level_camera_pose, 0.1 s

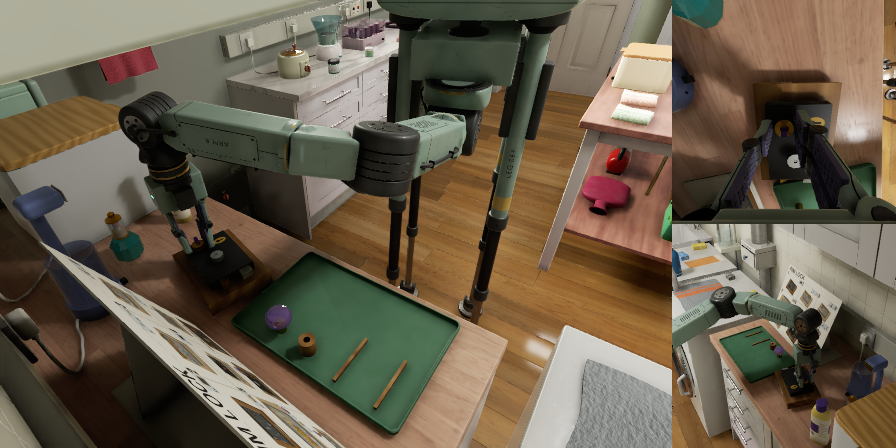R -299 471 580, 0 100 1, 79 -1 61, 30. Base. Camera 549, -3 61 79, 100 6 0
R425618395500600501579499561030 B500500500

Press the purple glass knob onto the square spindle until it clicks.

R425616395
